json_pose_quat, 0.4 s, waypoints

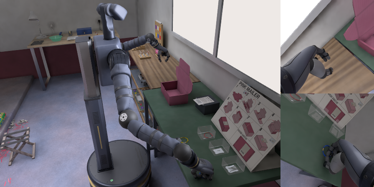R 329 -741 776, 0 0 -100, 100 -1 0, 0, tips 18 39 107, 19 52 108, 6 44 74, -10 40 66, -22 39 59. L 495 291 972, 0 0 -100, -99 16 0, 29, tips 15 -24 124, 23 -69 125, 7 -69 125, -10 -40 66, -22 -39 59. Base. Camera -56 -1360 1601, 18 86 -47, 97 -23 -6
{"right": {"position": [0.329, -0.741, 0.776], "rotation": [0.002, 0.710, 0.704, 0.000], "gripper": 0.000, "thumb": [0.018, 0.039, 0.107], "index": [0.019, 0.052, 0.108], "middle": [0.006, 0.044, 0.074], "ring": [-0.010, 0.040, 0.066], "little": [-0.022, 0.039, 0.059]}, "left": {"position": [0.495, 0.291, 0.972], "rotation": [0.002, 0.647, -0.763, 0.000], "gripper": 0.029, "thumb": [0.015, -0.024, 0.124], "index": [0.023, -0.069, 0.125], "middle": [0.007, -0.069, 0.125], "ring": [-0.010, -0.040, 0.066], "little": [-0.022, -0.039, 0.059]}, "base": [0.000, 0.000, 0.000]}

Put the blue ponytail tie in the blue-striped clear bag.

{"right": {"position": [0.329, -0.740, 0.785], "rotation": [0.000, 0.710, 0.704, -0.001], "gripper": 0.001, "thumb": [0.018, 0.044, 0.104], "index": [0.019, 0.047, 0.105], "middle": [0.006, 0.044, 0.069], "ring": [-0.010, 0.040, 0.061], "little": [-0.020, 0.039, 0.056]}, "left": {"position": [0.496, 0.290, 0.972], "rotation": [0.003, 0.641, -0.768, -0.001], "thumb": [0.015, -0.025, 0.124], "index": [0.023, -0.068, 0.125], "middle": [0.006, -0.069, 0.125]}}
